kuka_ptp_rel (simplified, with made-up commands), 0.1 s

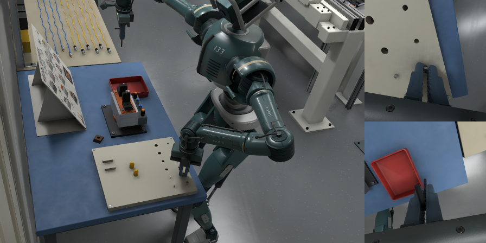R joints 94 72 -75 113 -82 107 -130, 390 -342 214, 0 0 -100, -13 -99 0, 5. L joints 95 82 -116 129 77 -74 -71, 315 330 18, 0 0 -100, -87 50 0, 8. Torso joints 412. Base. Camera 821 1250 1155, -34 -68 -65, -93 34 13

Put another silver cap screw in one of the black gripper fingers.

R: GRIP(0.0)
L: PTP_REL {A1 0.95, A2 0.33, A3 1.16, A4 0.67, A5 1.34, A6 -1.67, A7 0.00}
L: GRIP(0.3)
